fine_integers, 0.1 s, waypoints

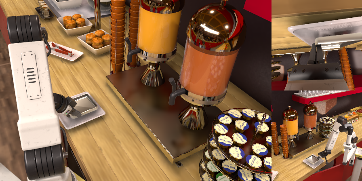R 422 227 1, 59 -21 -78, 33 94 0, 2. Camera -121 -408 785, 65 43 -62, 59 -81 5
42245,22704,103,4165,24308,-1473,201

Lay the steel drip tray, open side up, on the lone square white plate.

41119,23212,-677,4086,24135,-1485,50
